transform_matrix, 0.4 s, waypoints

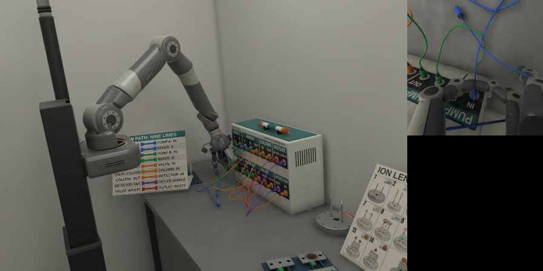R 616 120 81, 21 -27 -94, -8 95 -29, 0, tips 0 -11 158, 30 97 175, 0 9 160, -30 85 181. Base. Camera -117 -1414 689, 36 90 -25, 91 -39 -11
matrix: -0.974 -0.085 0.210 0.616 -0.140 0.953 -0.268 0.120 -0.177 -0.290 -0.940 0.081; gripper: 0.000; thumb: 0.000 -0.011 0.158; index: 0.030 0.097 0.175; middle: 0.000 0.009 0.160; ring: -0.030 0.085 0.181
base: 0.000 0.000 0.000

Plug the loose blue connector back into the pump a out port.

matrix: -0.970 -0.126 0.209 0.632 -0.187 0.933 -0.307 0.134 -0.156 -0.337 -0.929 0.076; thumb: 0.000 0.009 0.143; index: 0.030 0.095 0.176; middle: 0.000 -0.022 0.135; ring: -0.030 0.096 0.176
